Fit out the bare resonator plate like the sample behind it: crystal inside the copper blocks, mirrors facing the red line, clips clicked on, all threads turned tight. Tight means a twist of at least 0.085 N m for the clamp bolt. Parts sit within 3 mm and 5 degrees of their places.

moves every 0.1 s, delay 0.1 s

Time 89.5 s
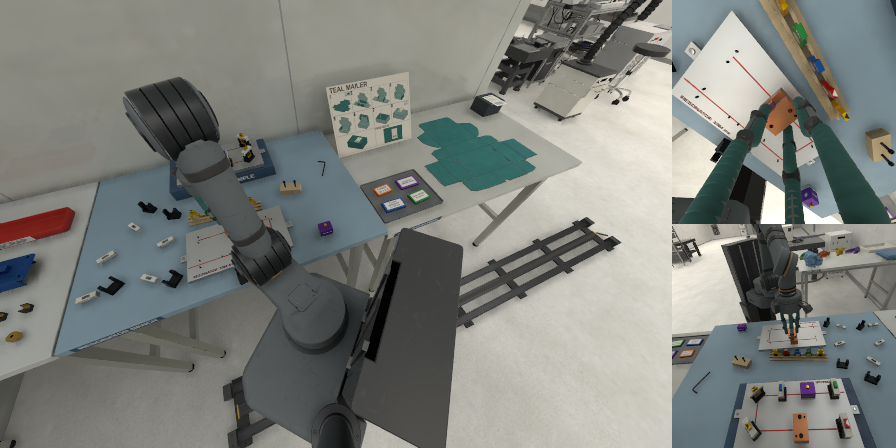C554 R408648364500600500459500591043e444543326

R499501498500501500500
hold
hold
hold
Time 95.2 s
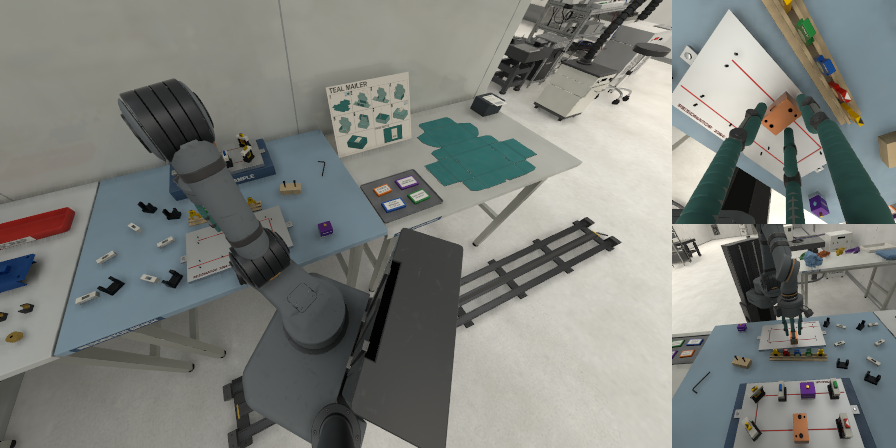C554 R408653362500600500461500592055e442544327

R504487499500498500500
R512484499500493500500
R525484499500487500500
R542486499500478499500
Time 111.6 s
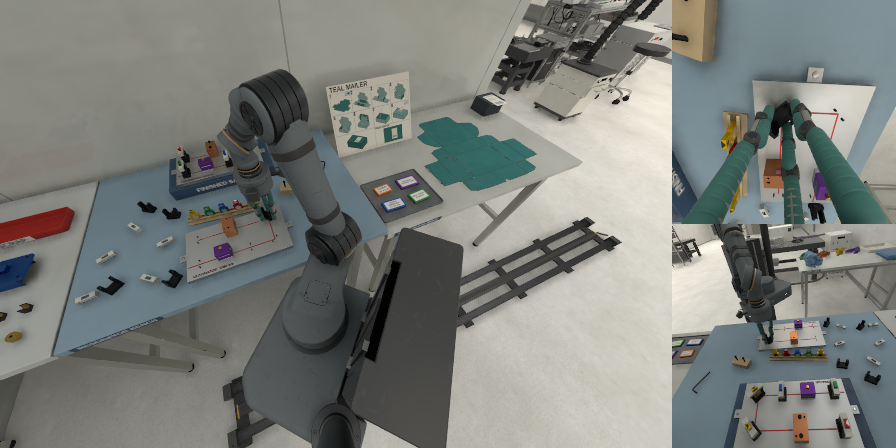C554 R439657373501600499593499463031e475547342

R501505500
R500504500
R500503500
hold
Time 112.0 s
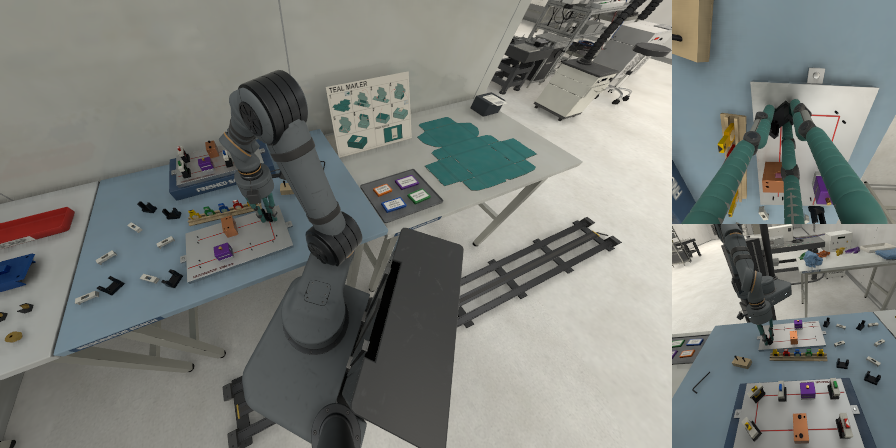C554 R439659373501600500593499463031e475547343

hold
R500500500
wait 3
R500500500500500500510
hold
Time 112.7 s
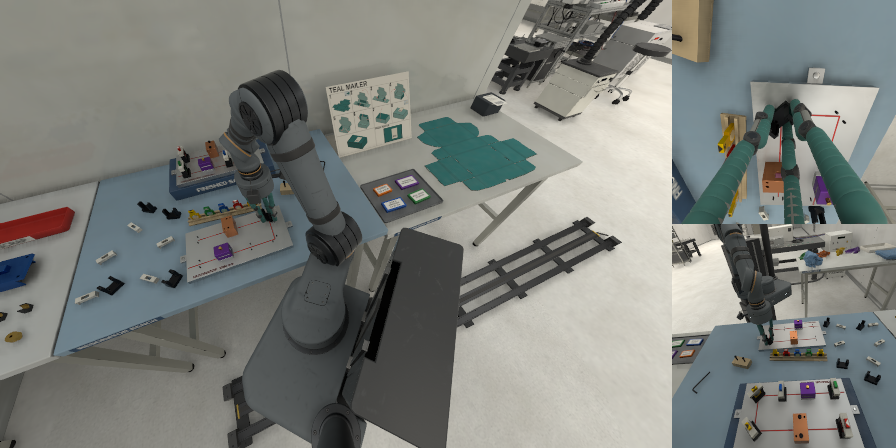C554 R440659373501600500593499463031e475547343

hold
hold
R500498500
R500494500
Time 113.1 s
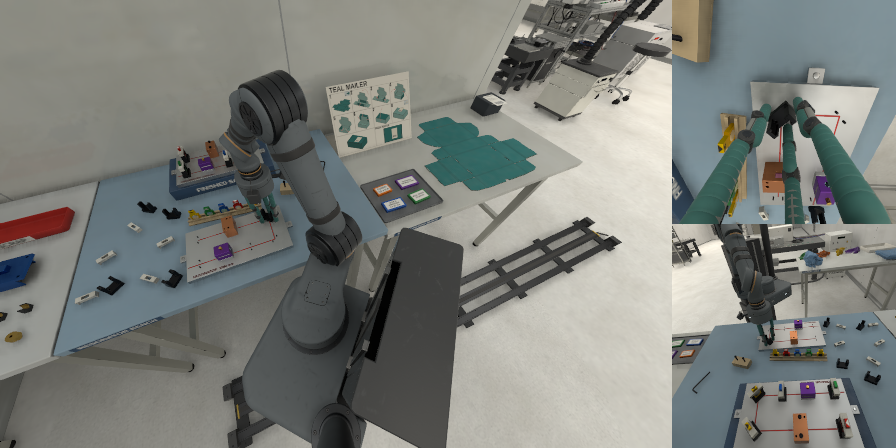C554 R440659373501600499593499463041e475547343

R500487500
R500477500
R500471500
R500472500
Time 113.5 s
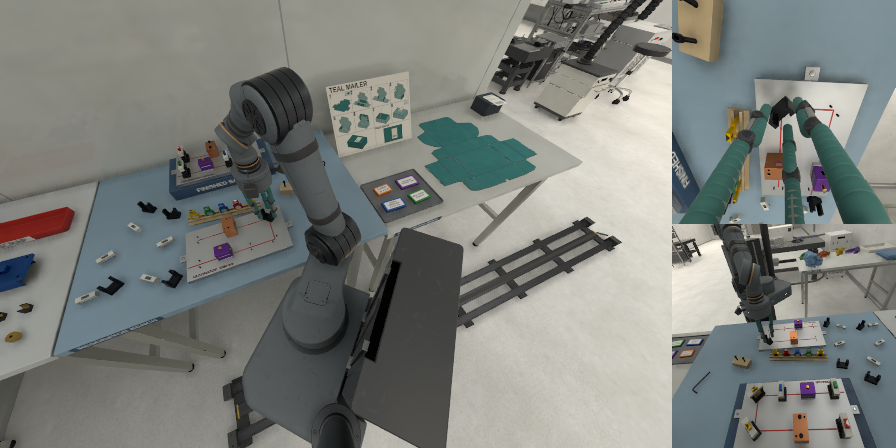C554 R439651373500600500593500463041e477545340

R501478500
R500487500
R500494500
R500498500
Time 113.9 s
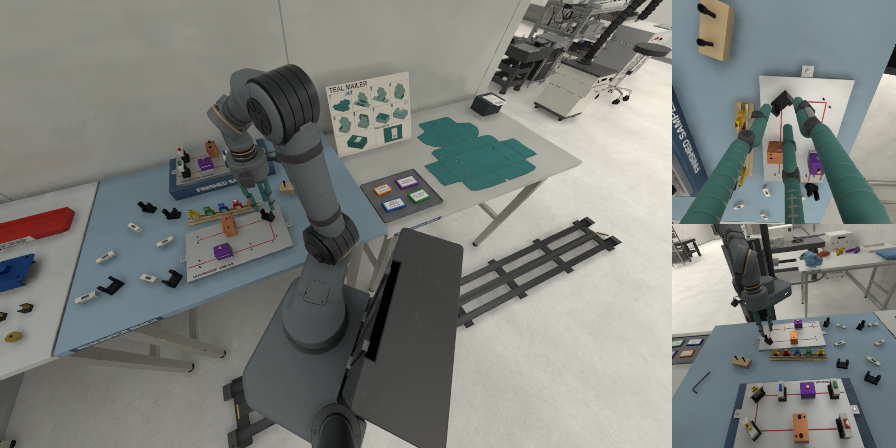C554 R439643373500600500593500463041e480543337

hold
hold
hold
B503503497
B511511492
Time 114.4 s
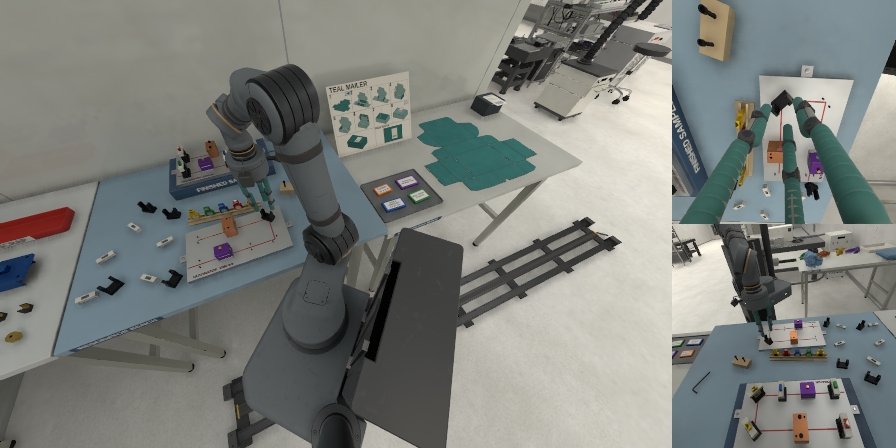C554 R440642373501600500593499463041e480543337

B520520485
B527528478
B533535473
B537541469
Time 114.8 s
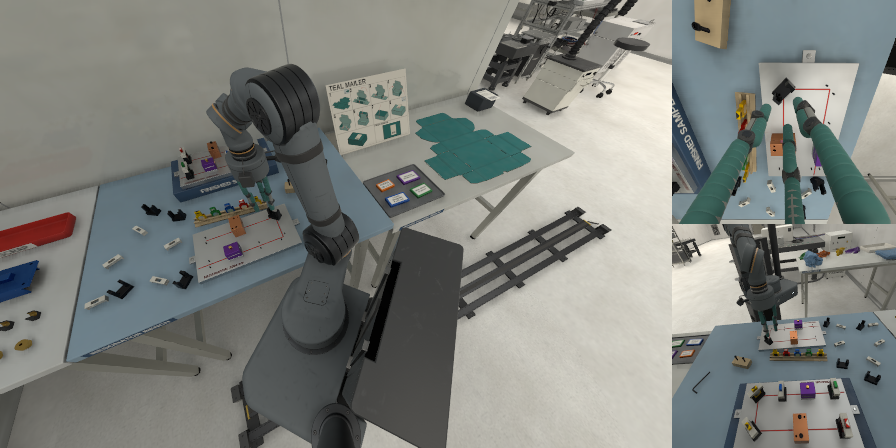C554 R440642373500600499593499463041e482543338

B539546466
B540548465
B538549465
B534547467
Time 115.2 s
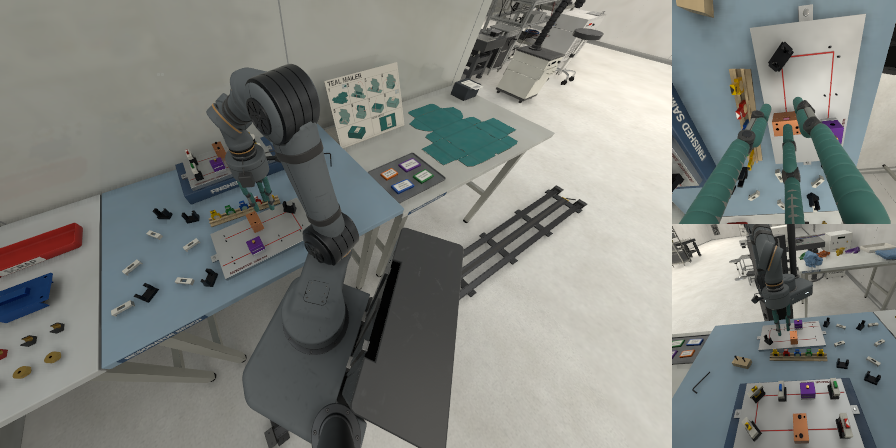C554 R440642373500600499593499463041e483543339

B531543470
B525537475
B518530480
B512521486
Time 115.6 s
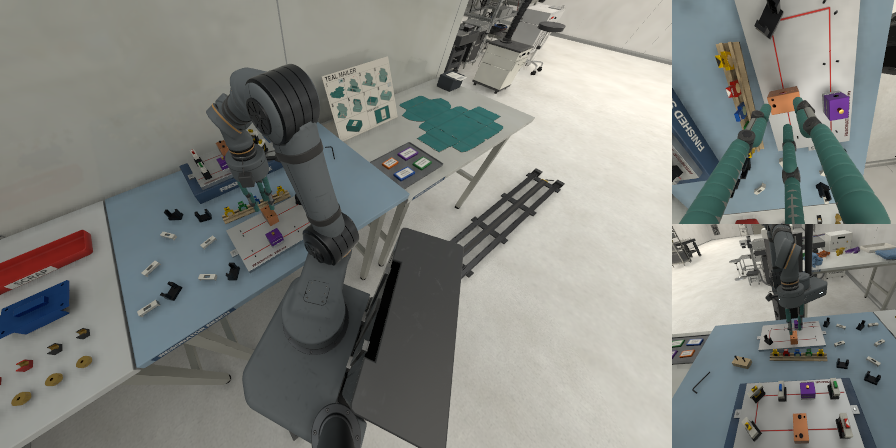C554 R440643373501600500593499463041e482543338

B506510493
hold
hold
R501500500
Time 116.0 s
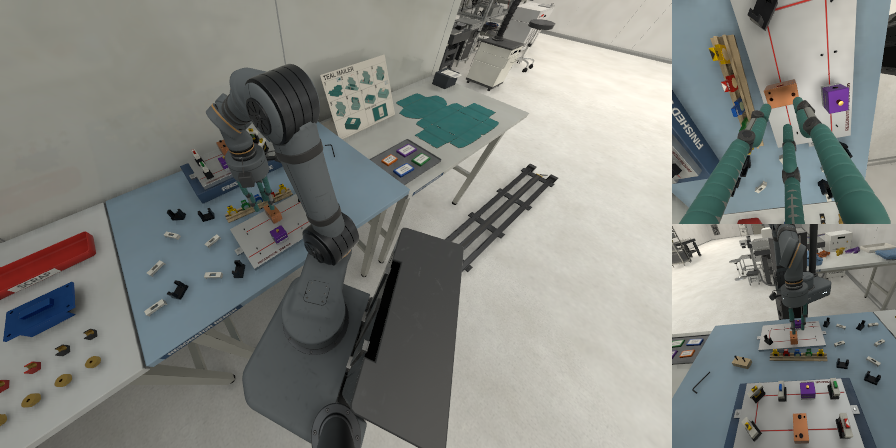C554 R440643373501600500593499463041e480543337

hold
hold
hold
R500499499500501500503
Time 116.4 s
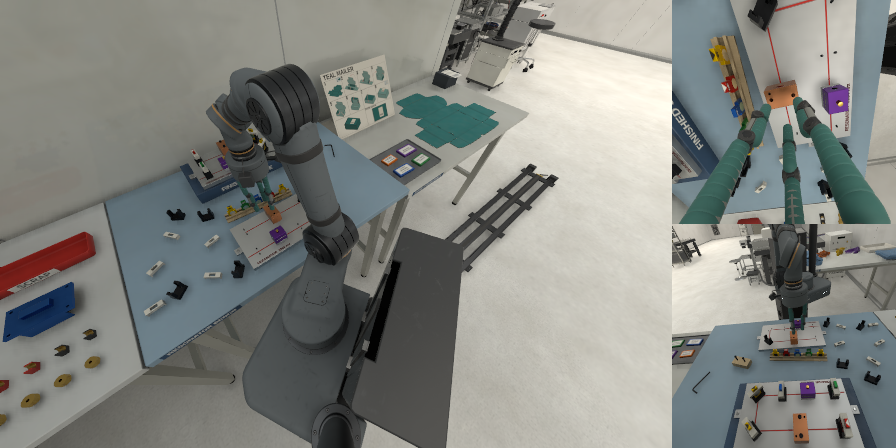C554 R440643373501600500593499463041e480543337

R498496494500504500500
R496493486500508500500
R491493470500518500500
R486495454500529500500
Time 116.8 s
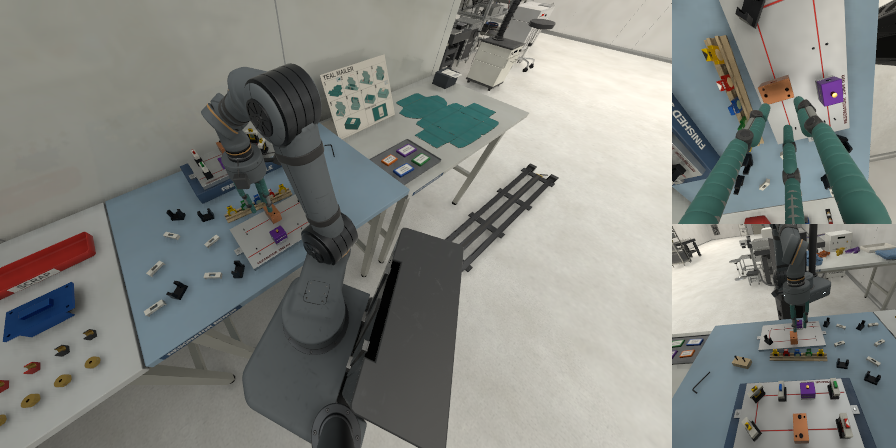C554 R438640369500600500589499454044e481543335

R482499443500536500500
R480503438499540500500
R480508437498541500500
R481511440499539500500
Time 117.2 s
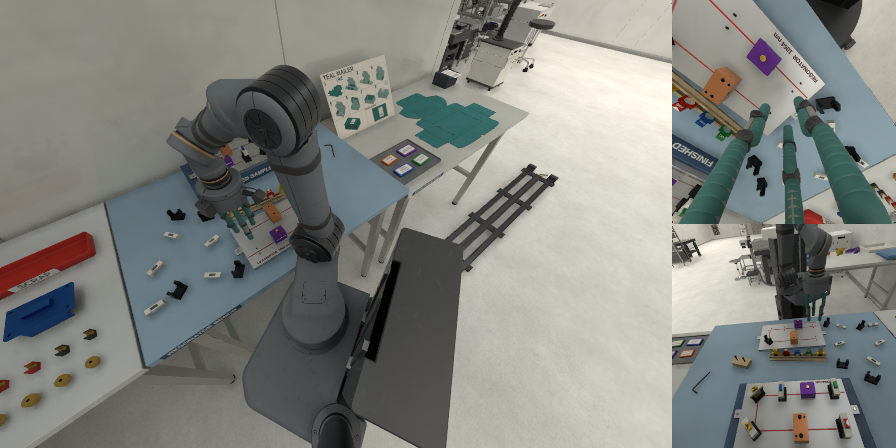C554 R430640343500600501550501414044e482540326

R484513449499533500500
R488514461498525501500
R493513478498515501500
R497509491499506500500
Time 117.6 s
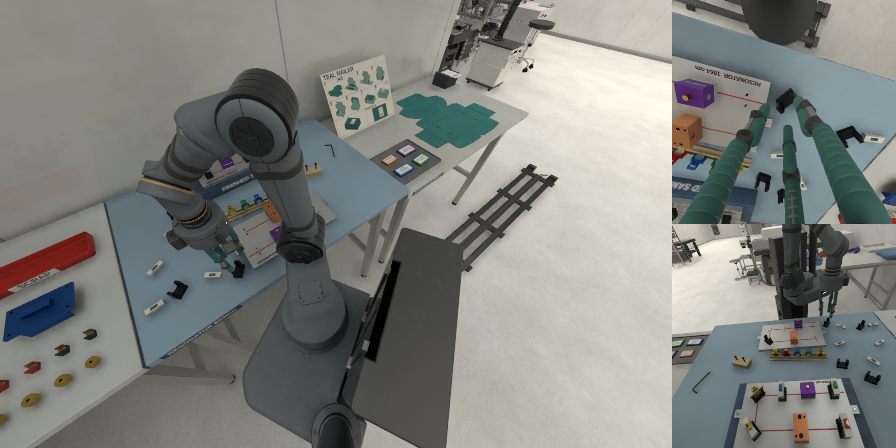C554 R424646323500600501508501400044e476540322

R499505498
hold
R500500500
hold
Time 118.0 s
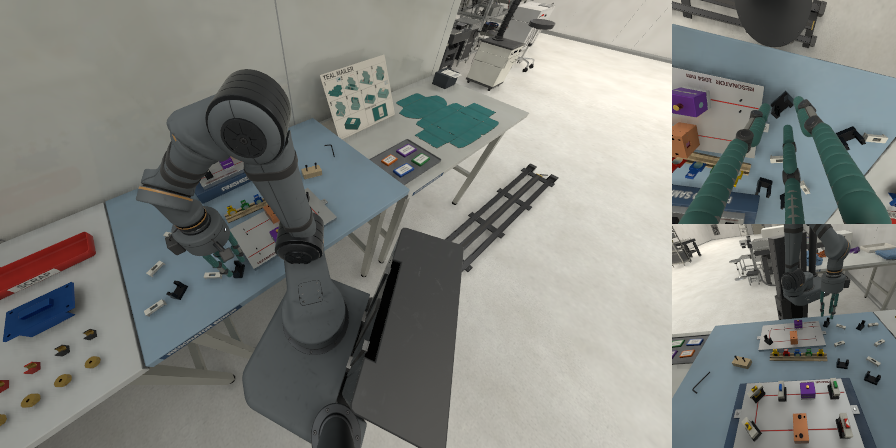C554 R424648322500600501505501400044e473540322

hold
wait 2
R499508501499501500500
R499517501
R499526501
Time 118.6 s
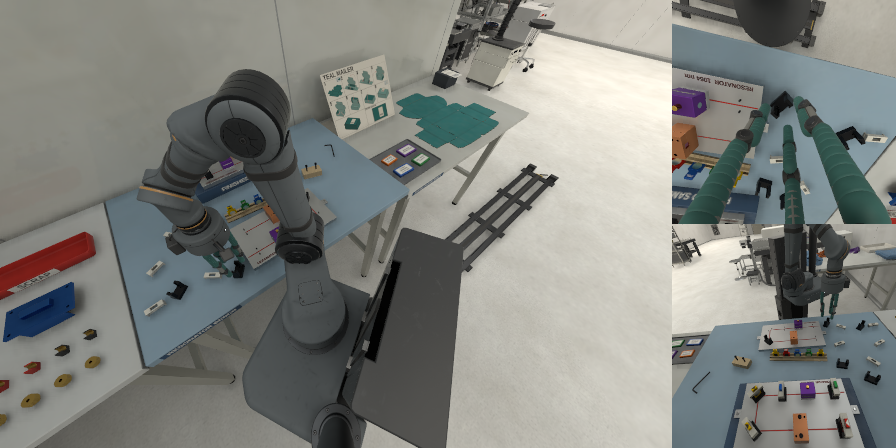C554 R424649322500600500505500400044e472540322

R500530500500500501500e481508503
R500524500e487509503
R501513500e494506501
R499505500
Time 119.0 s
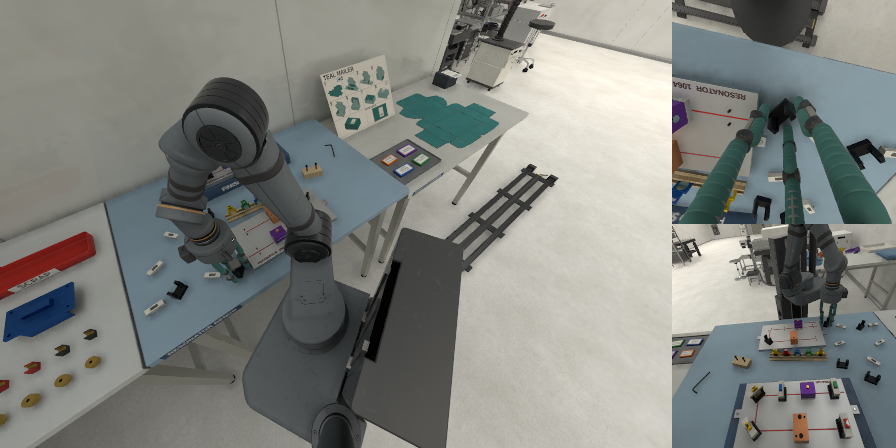C554 R424661322500600500504500400044e464543322

hold
hold
R501500500
R501500500500500500479
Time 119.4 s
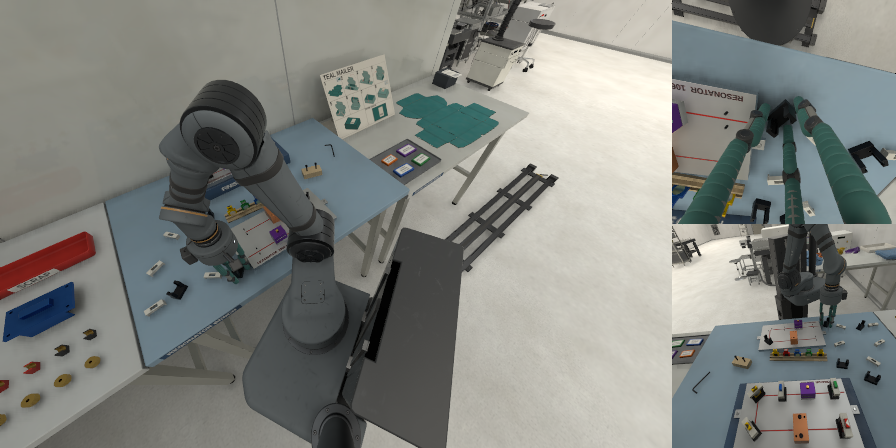C554 R423662322500600500504500400044e464543323

R500500500
hold
hold
hold
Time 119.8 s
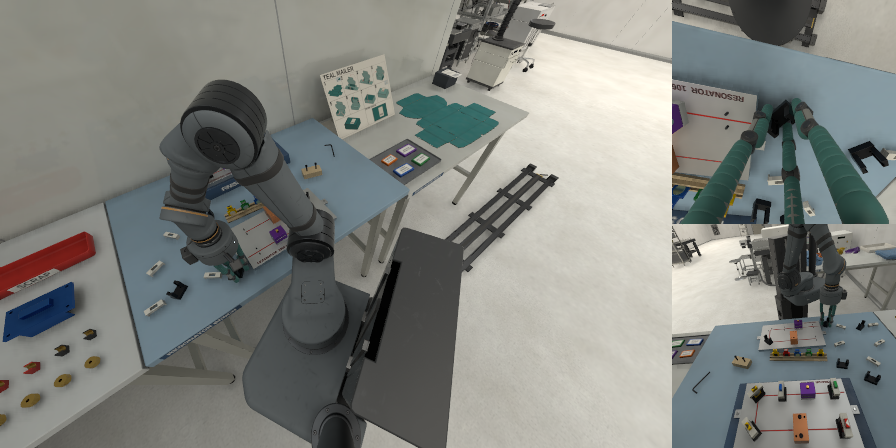C554 R424662322500600500504500400032e464543323

hold
hold
hold
R500499500
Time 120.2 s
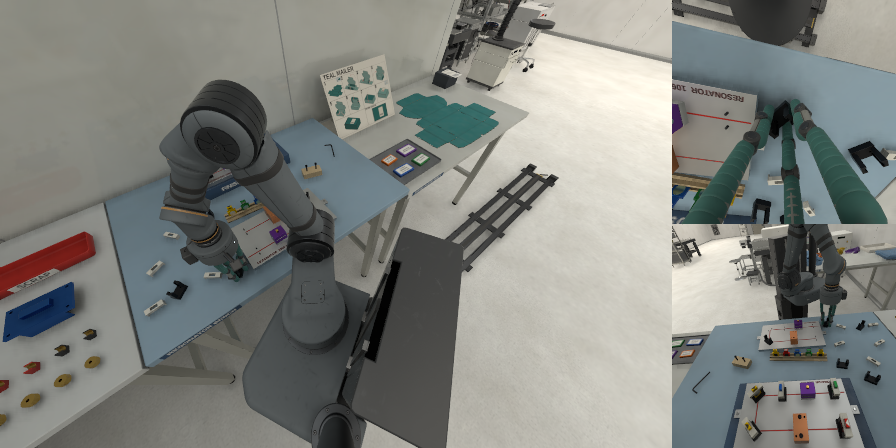C554 R424662322500600500504500400031e464543323

R500494500
R500486500
R503473502
R507463505500501500500
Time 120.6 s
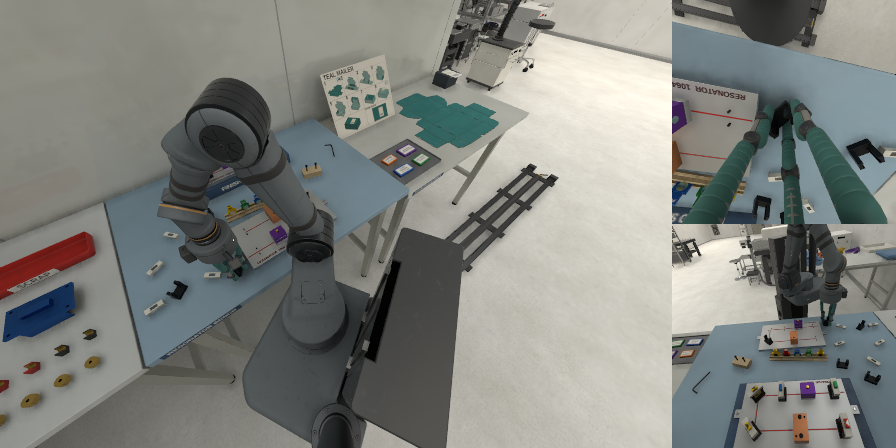C554 R424659322499600500504500400031e466542323

R515458512
R524458521500502499500
R534467529500503499500
R541479535501503499500
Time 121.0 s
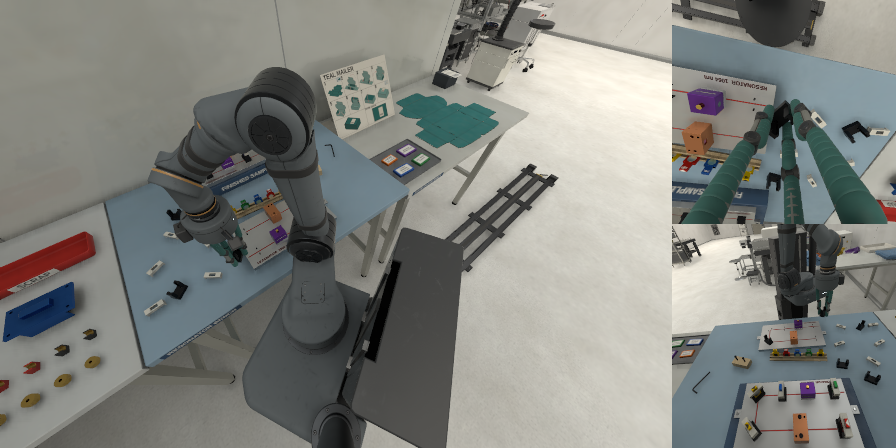C554 R430641327499600499503499400031e484540323

R544491539501503499500
R545501540501504498500
R545508540501504498500
R545513539501503499500e513499502
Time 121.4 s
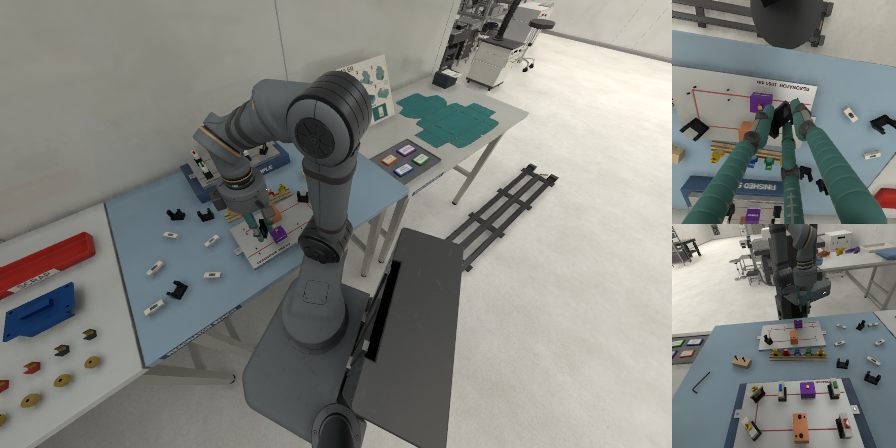C554 R448636344499600499498499400031e499540320

R545517538501503499500e508499506
R544519538501504499500
R540522537501504499500
R538523535502503499500
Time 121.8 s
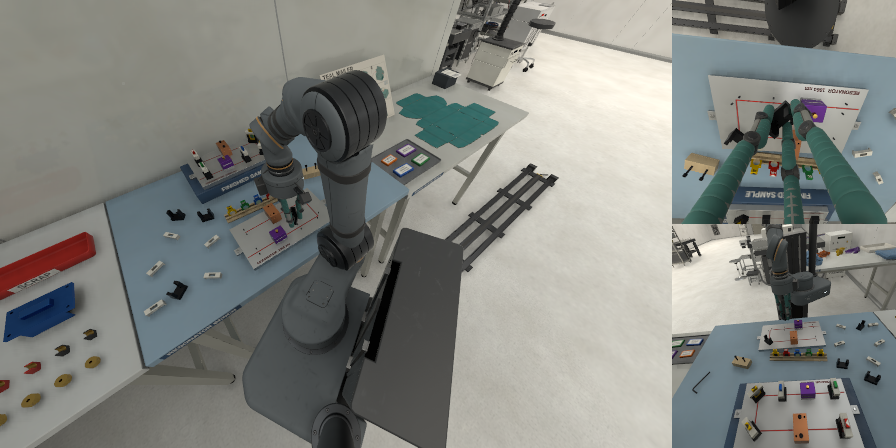C554 R467643361499600498492498400031e502540323

R532521528e498503518
R524517520501502499500
R513512512
R507507506
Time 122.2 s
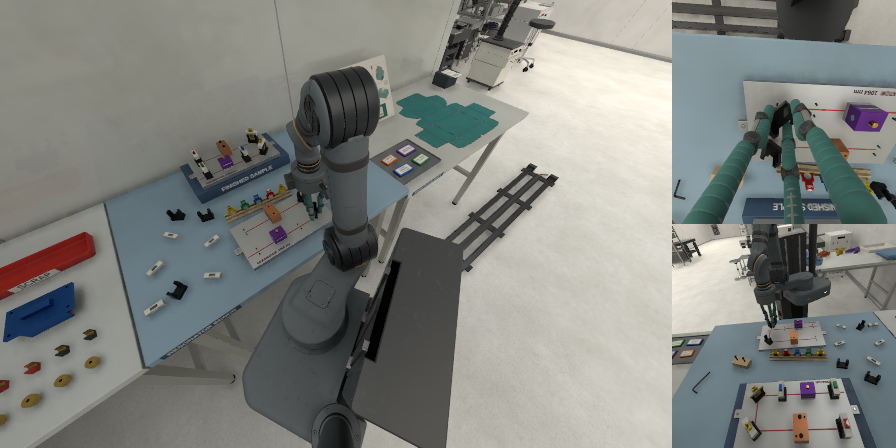C554 R481653373499600499488499401031e502541331

R503503502501500500500
hold
hold
hold
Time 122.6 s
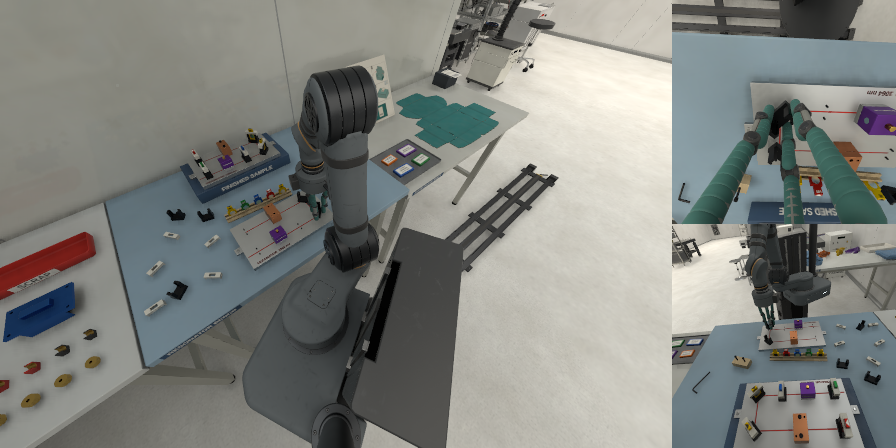C554 R483654375500600500488500401031e502542333

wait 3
R500501501
R500502501500501500500
R500503502
R500504502500501500500
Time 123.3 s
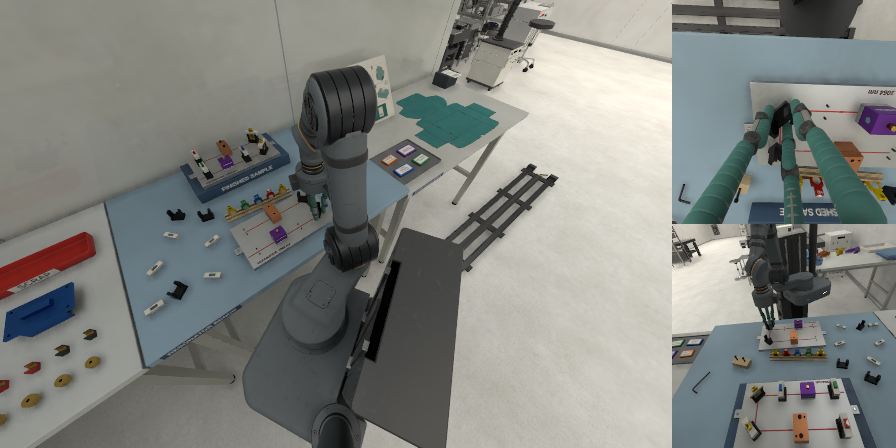C554 R483655375500600500487499401031e502542334

R500505501500501500500
R501504500
R500504500
R500504500
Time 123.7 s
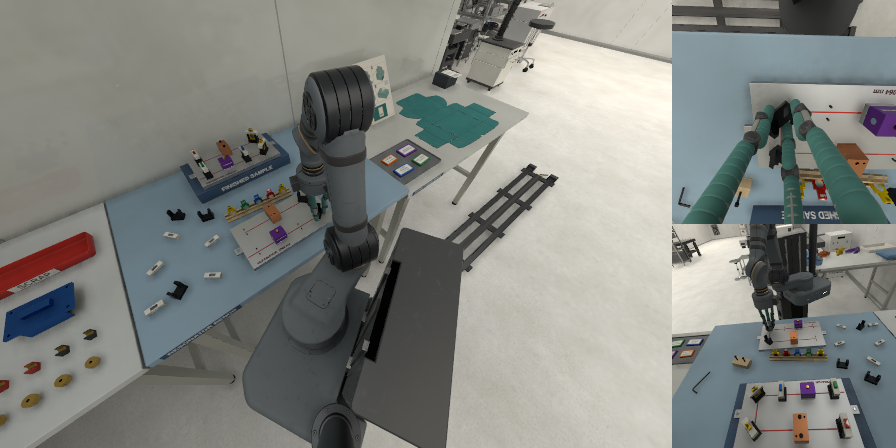C554 R483657376500600499486499401031e501542335

R500504500
R500504500
R500503500
R500502500
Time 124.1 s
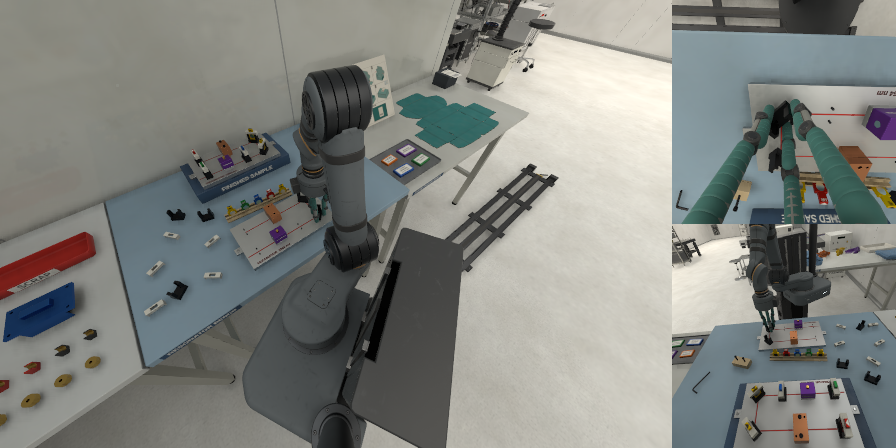C554 R483659376500600499486499401031e501543337

hold
hold
R500500500
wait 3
R500500500500500500513
hold
hold
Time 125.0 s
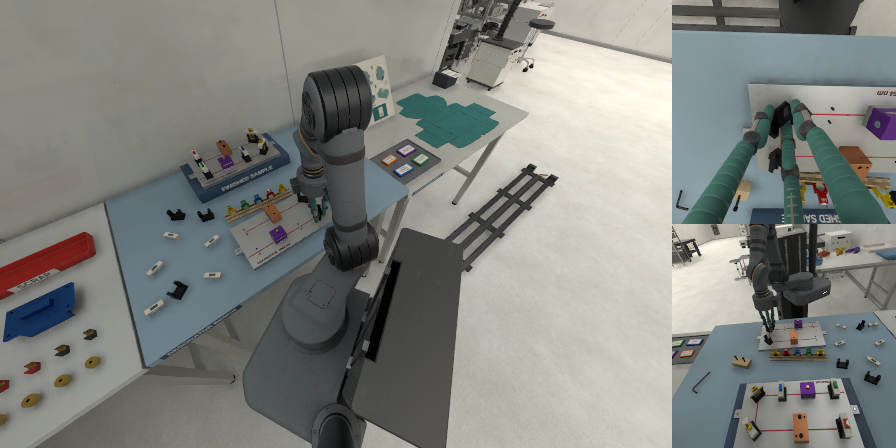C554 R483659376500600499486499401033e501543337

hold
R500499500
R500494500
R500487500
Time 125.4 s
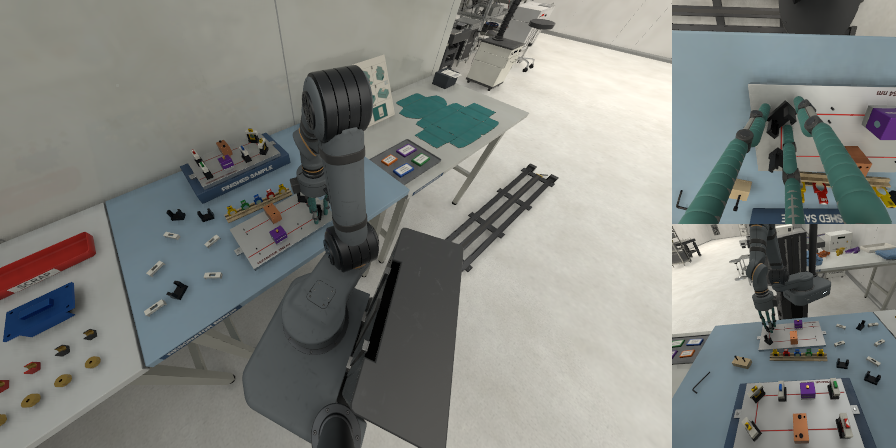C554 R483658376500600499486499401044e501543337

R500478500
R497472500500501500500
R486475500500504500500
R472482501499508500500
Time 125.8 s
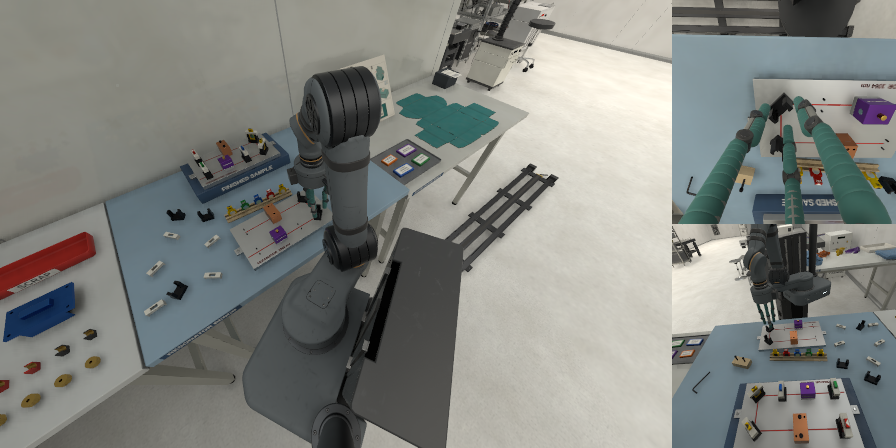C554 R482648376499600500485500401044e503541331

R454488502499513500500
R442492502500516500500
R437495501500518500500
R436497501500519500500
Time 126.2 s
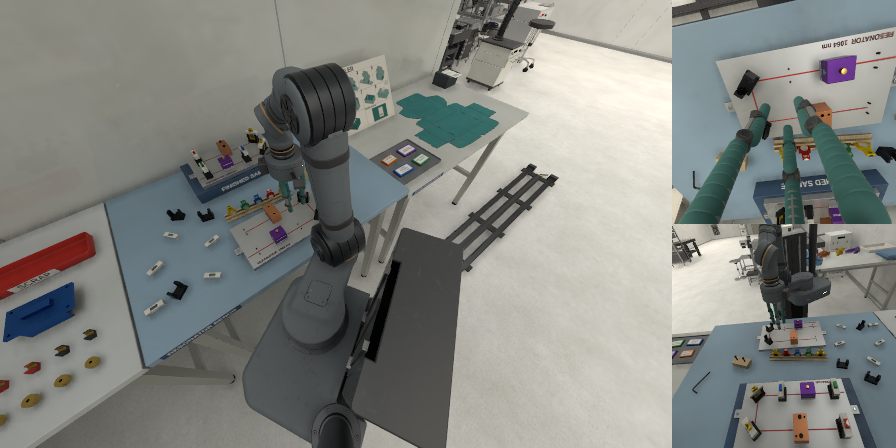C554 R461643376500600500465500406044e494541332

R435499501500519500500
R435501501500518501500
R435502501500518501500
R436502501500518501500
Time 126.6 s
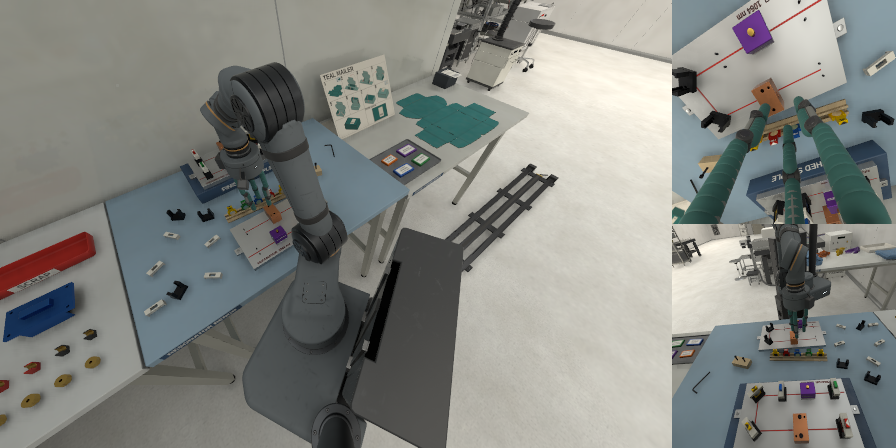C554 R432643376501600499439500420044e474543339

R436503502501518501500
R436504502501518501500
R436505502501518501500
R438506502501517501500
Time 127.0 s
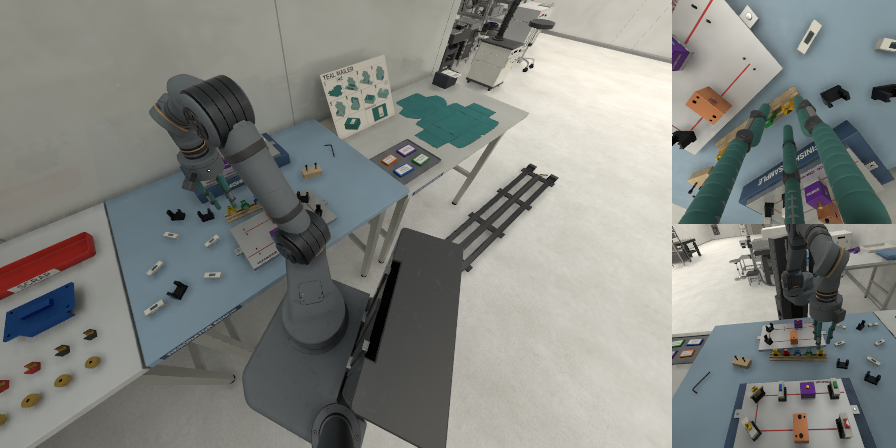C554 R403644376501600499420500441044e452549344

R448506502501515501500
R460506502501512501500
R476505502501507502500
R488504502501503502500
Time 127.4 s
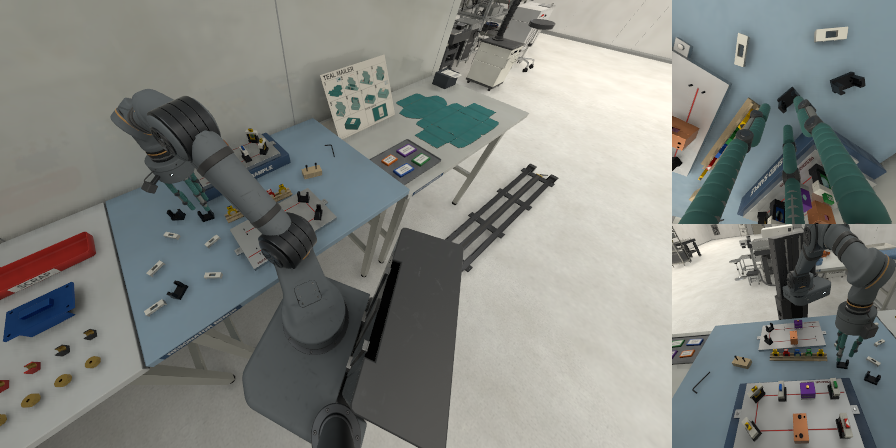C554 R382647376502600499409501459044e432558346

R496502502
hold
hold
hold
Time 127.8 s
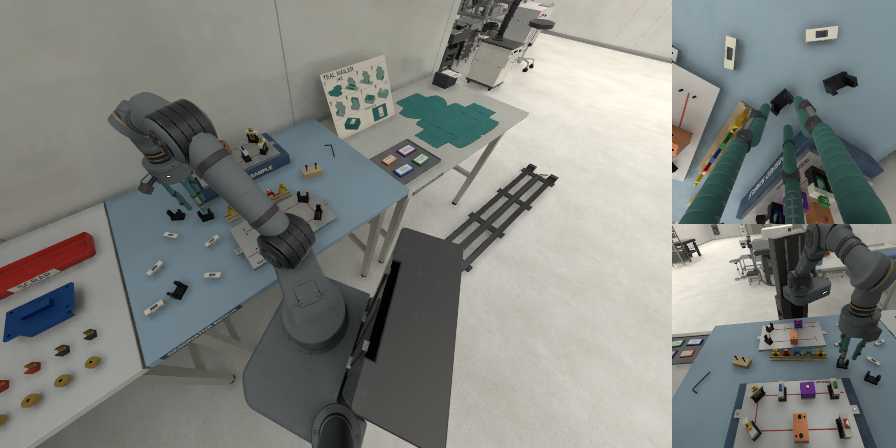C554 R380648377500600500408500460044e430560346

hold
hold
hold
R500508498
R499517497
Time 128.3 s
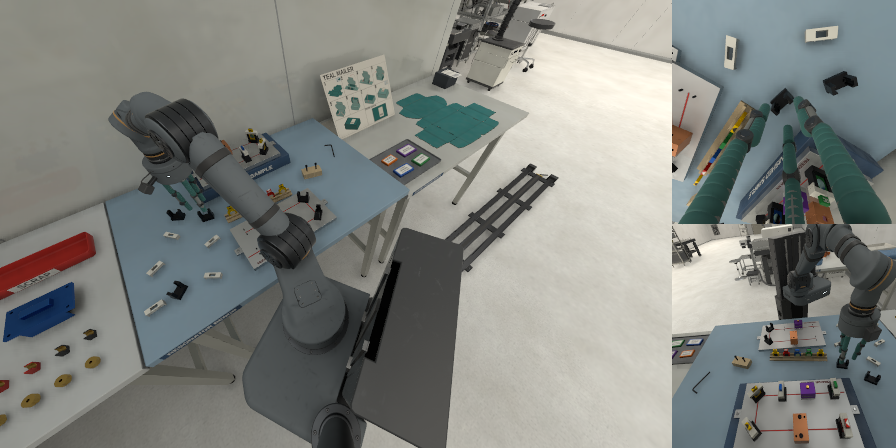C554 R380649377500600500408500460044e430560346

R499527498
R499533499
R500526500
R500514500500500500500
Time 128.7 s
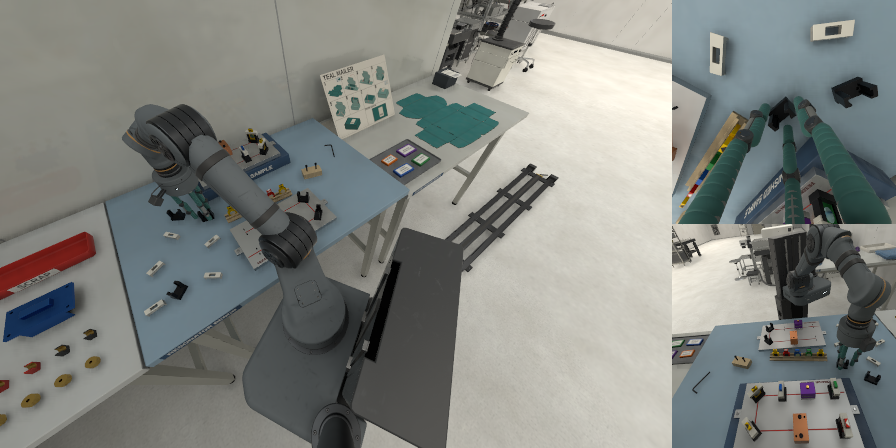C554 R380661376500600500408500460044e428563347

R500505500
hold
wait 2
R500500500500500500479
hold
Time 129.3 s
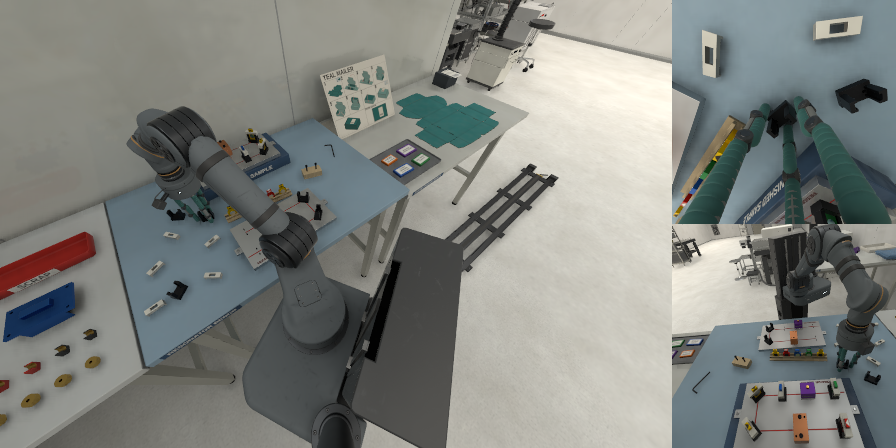C554 R380663376500600500408500460044e427564348

hold
hold
hold
hold
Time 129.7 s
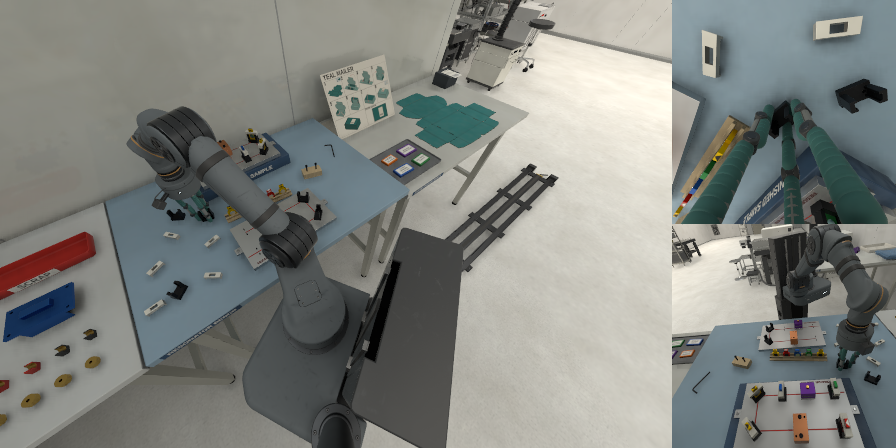C554 R380663376500600500408500460032e427564348

hold
hold
R501496500
R501489500
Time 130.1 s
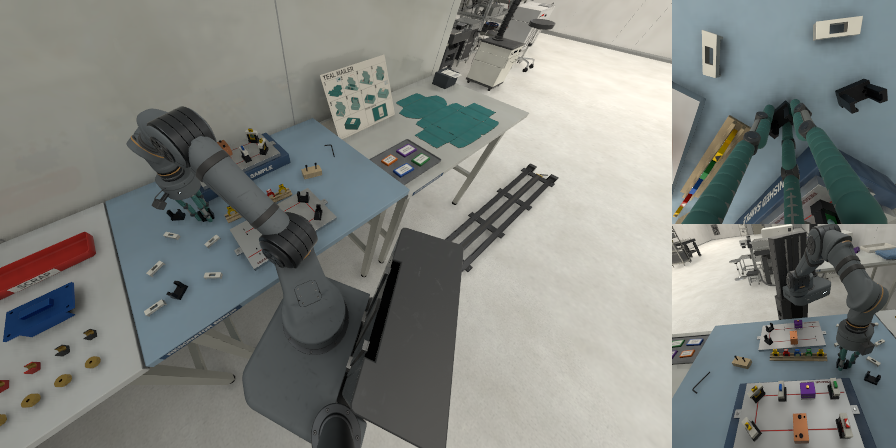C554 R380663376500600500408500460031e427564348

R506479499500503500500
R515467498500507500500
R529461496500512500500
R543462494499518499500
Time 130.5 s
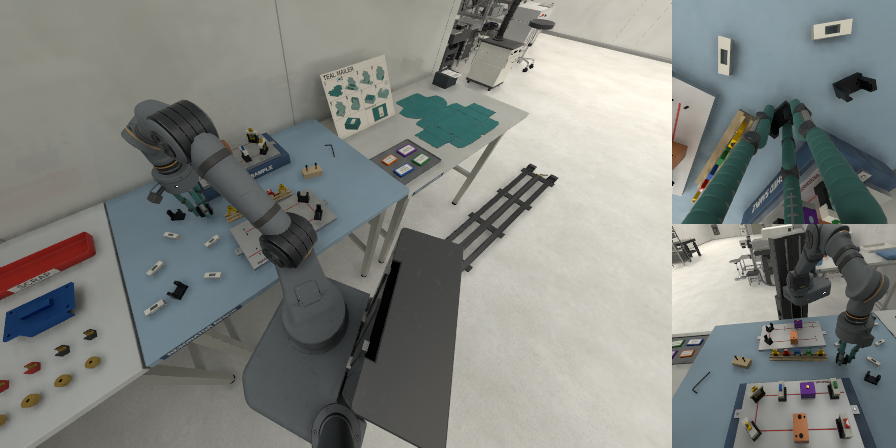C554 R383654375500600501406500465031e432559346

R553469493499522499500
R559476492499525499500
R562483491499527499500e552481486
R563488491498527499500
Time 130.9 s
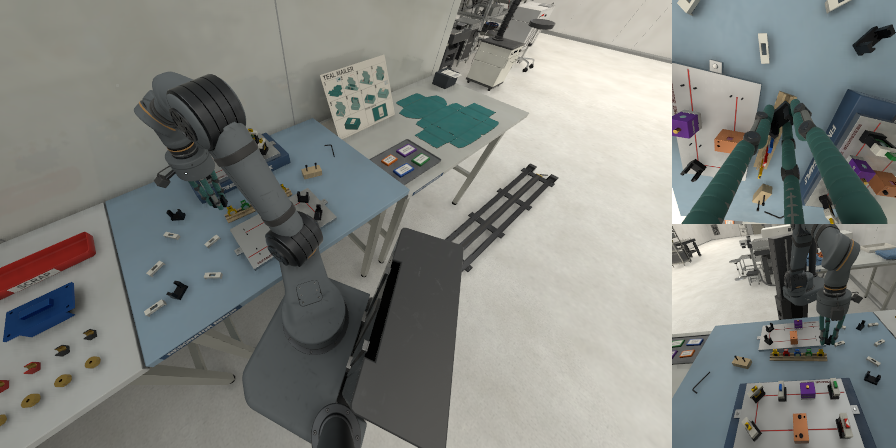C554 R405640373499600501400499496031e452546339

R564494492498527499500
R564499492499528499500
R563504491499528498500
R563509492499528498500
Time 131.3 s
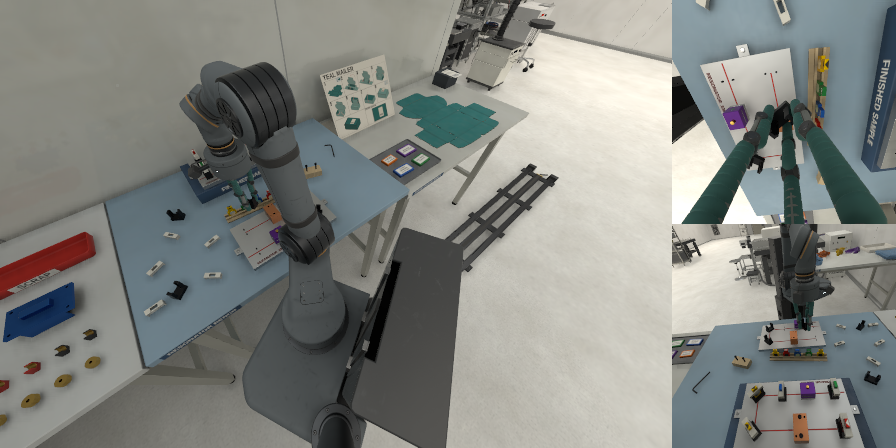C554 R433636370499600501407499537031e475541331

R560517493499526499500
R555526493499524499500
R544530494499519499500
R527530497500512499500e508500510
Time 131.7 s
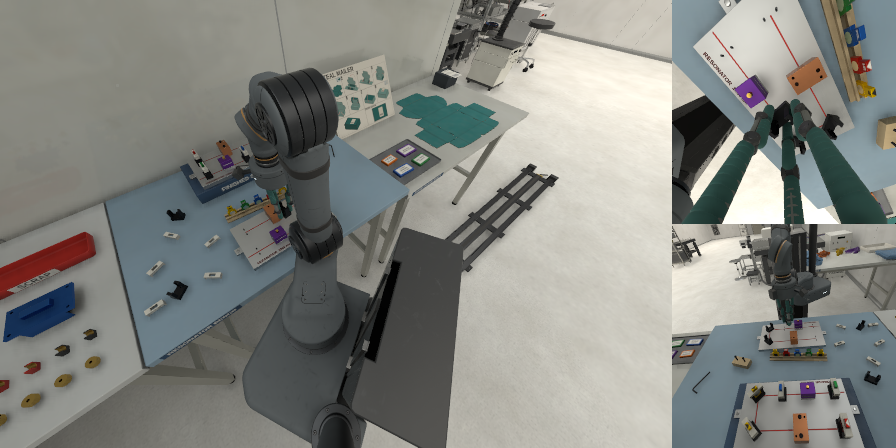C554 R459644367499600500429500570031e488540324

R513524498500506499500e505501514
R505515499e501501510
R501507500e501501505
R500502500501500500490
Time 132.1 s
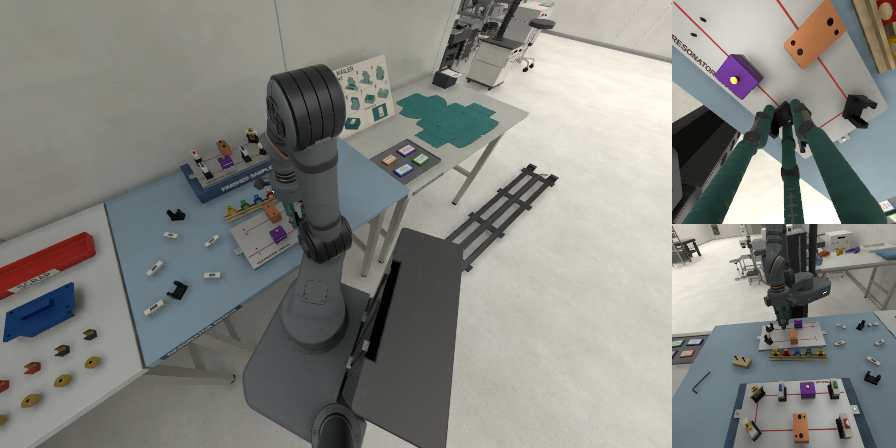C554 R467654366500600499438501578031e490540328

R500500500
hold
hold
hold
hold
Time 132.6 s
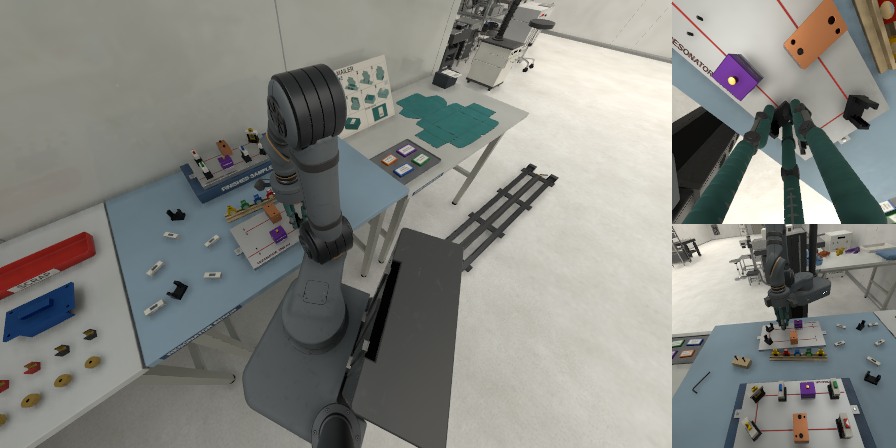C554 R467655366500600500438500578031e491540329

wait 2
R500501500
R500503500499501500500
R500504500e502501506
R500504500e503501505
R500504499e502500503
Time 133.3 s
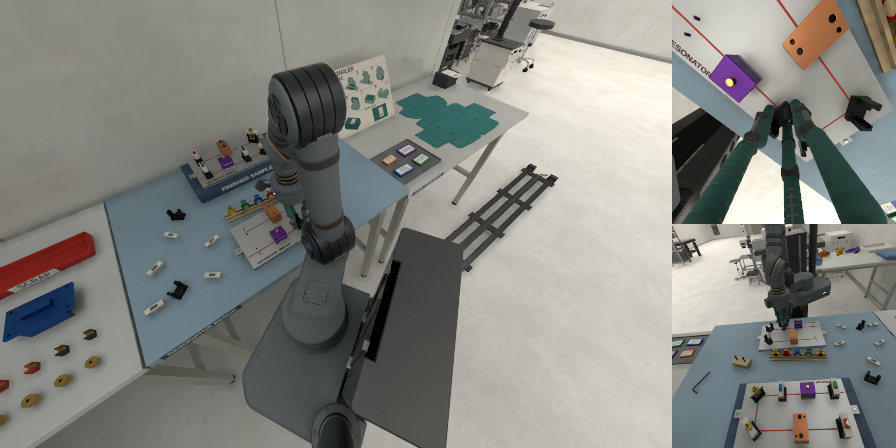C554 R467656366501600499439501579031e491540330

R500504500e501500503
R500504500e501501503
R500504500e501501503
R500503500e501501503
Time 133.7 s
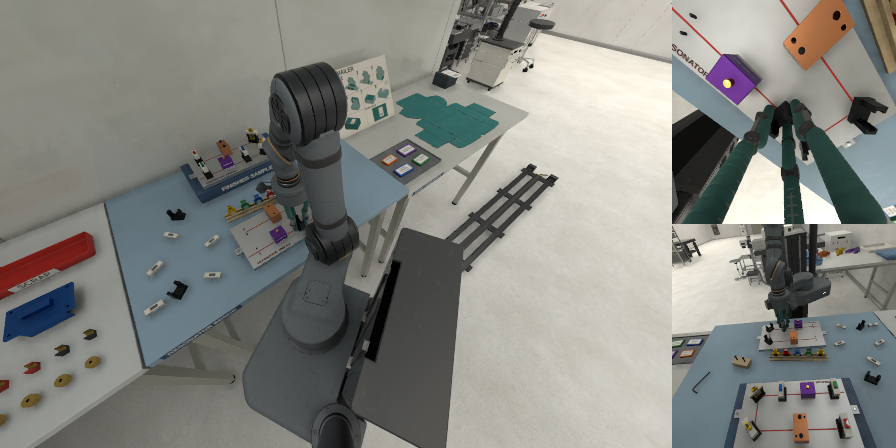C554 R467658366500600499439501579031e491541332

R500503500
hold
hold
R500500500
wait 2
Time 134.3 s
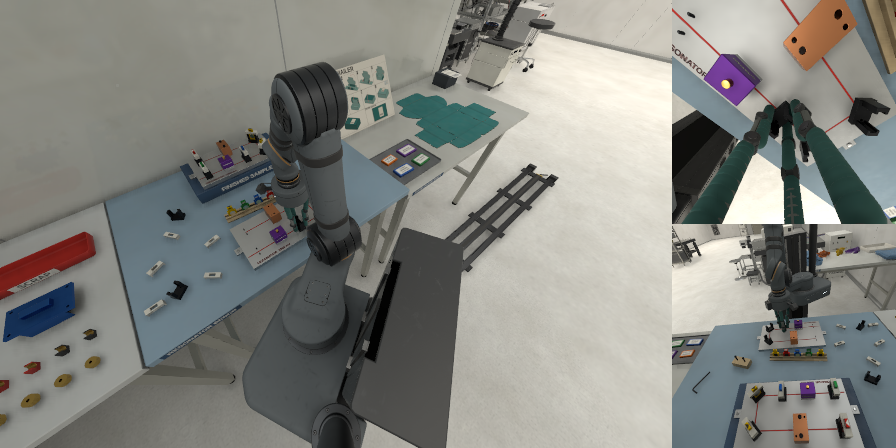C554 R467659366500600499439501579031e491541333

hold
R500500500500500500513
hold
hold
hold
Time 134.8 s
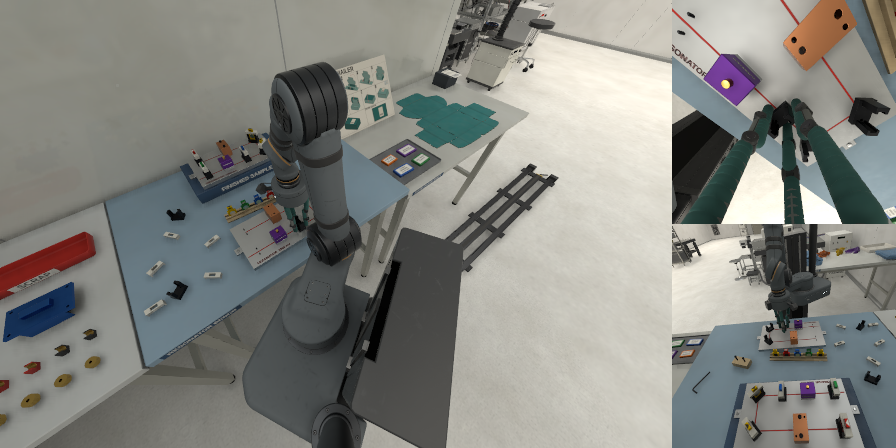C554 R467659366500600499439501579038e491541333

hold
R500495500
R500488500
R500479500e514498487
